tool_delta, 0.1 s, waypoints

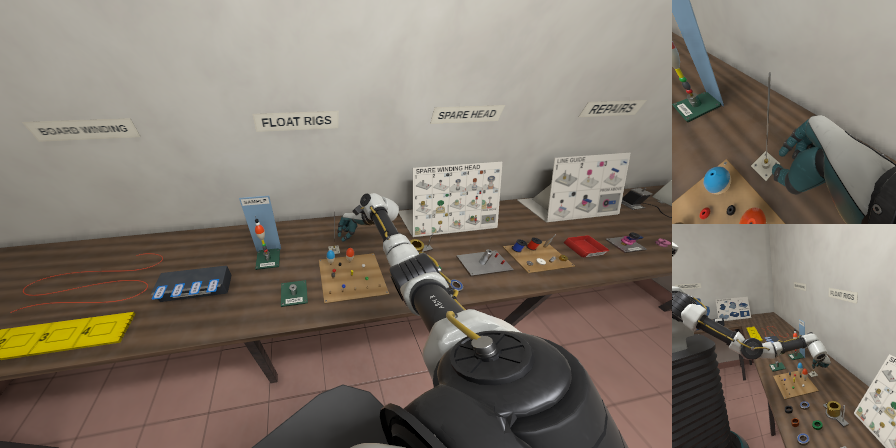R 29 632 642, -41 88 -23, -49 0 87, 6, tips 16 31 123, 16 60 124, 6 43 74, -10 40 65, -21 39 59. Base. Head -34 40. Camera 707, 1 66 75, 100 -1 0

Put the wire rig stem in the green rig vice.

R505504516500500500505t499497502i499505501m500500500r500500500l500500500 B500500500 E503499
